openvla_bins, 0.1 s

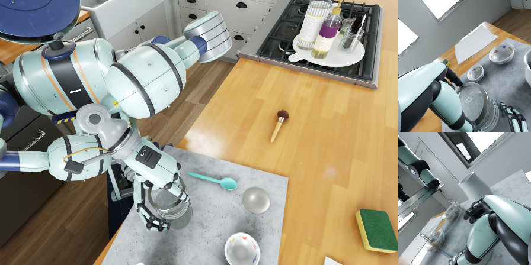R -72 199 584, 93 36 -4, -31 76 -57, 77, tips 15 1 125, 21 92 126, 4 94 125, -12 92 121. L -73 130 494, 12 60 79, -91 -26 33, 58, tips 15 3 125, 15 -96 127, 7 -45 63, -11 -43 56. Camera 1550, -6 -62 -78

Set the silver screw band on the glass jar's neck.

128 128 128 128 128 128 165 128 128 128 128 128 128 128 128 128 128 128 128 127 130 130 128 132 130 115 128 128 128 128 128 128 128 128 128 128 128 128
